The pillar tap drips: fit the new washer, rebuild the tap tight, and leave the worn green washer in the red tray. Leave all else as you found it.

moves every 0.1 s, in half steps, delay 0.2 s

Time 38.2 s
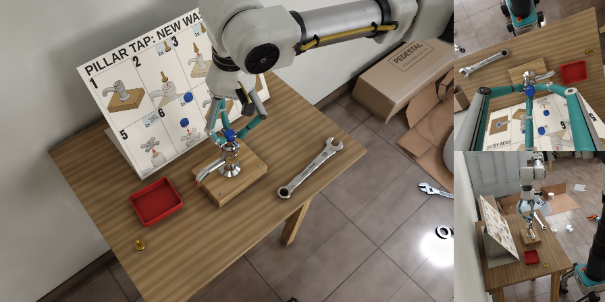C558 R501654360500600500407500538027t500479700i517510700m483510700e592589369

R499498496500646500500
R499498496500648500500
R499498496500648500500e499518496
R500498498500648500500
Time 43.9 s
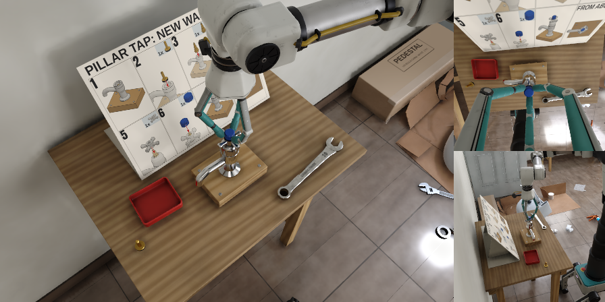C558 R501654360500600500600500495019t500483700i513507699m486509700e592580371

R499498496500644500500t500497500i503502500m497500500e504508499
R499498496500646500500m497500499
R499498496500646500500i502501500
R499498496500648500500i501501500
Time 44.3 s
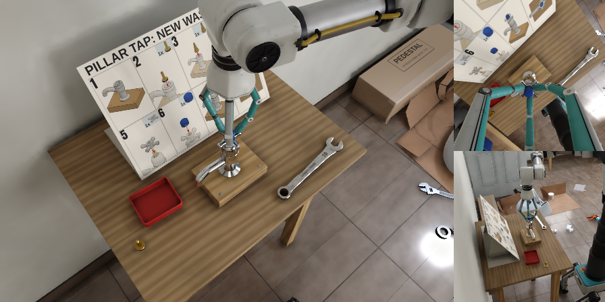C558 R501654360500600500570500428025t500480700i516509699m484510700e592581371

R499498496500648498500
R499498496500648498500e498510498
R500498498500648500500
R500498498500648500500
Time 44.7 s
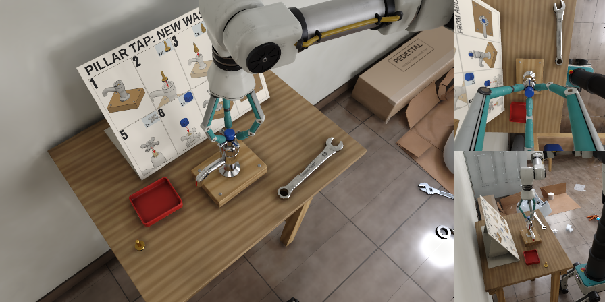C558 R501654360500600500496500400028t500479700i517510699m482510699e592583370

R500498498500646500500
R499498496500646500500
R499498496500646498500e500510498
R499498496500648498500
